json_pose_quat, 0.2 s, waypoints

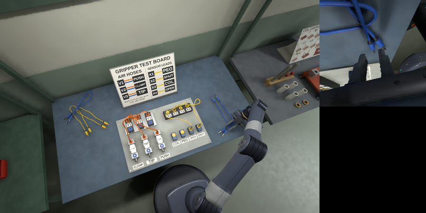R 403 -378 57, -13 55 -83, -97 -24 -1, 25. Base. Camera 298 201 1086, 35 -16 -92, -34 -94 3
{"arm": {"position": [0.403, -0.378, 0.057], "rotation": [0.186, -0.752, 0.590, 0.229], "gripper": 0.025}, "base": [0.000, 0.000, 0.000]}

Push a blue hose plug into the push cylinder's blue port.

{"arm": {"position": [0.402, -0.371, 0.053], "rotation": [0.181, -0.753, 0.593, 0.222], "gripper": 0.020}}
